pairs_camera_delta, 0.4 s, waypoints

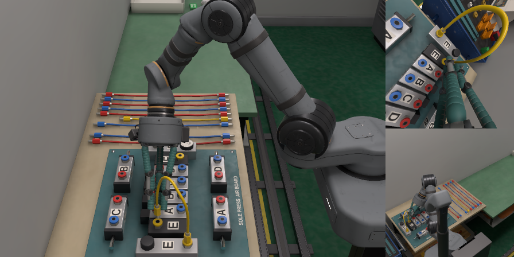R -81 174 1042, -3 100 -4, 3 -4 -100, 17. Base. Camera 853, 1 -81 -59

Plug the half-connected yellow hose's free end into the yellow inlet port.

position x=+0 y=+13 z=+8 grip=-17 | base forward=+0 left=+0 turn_left=+0.0
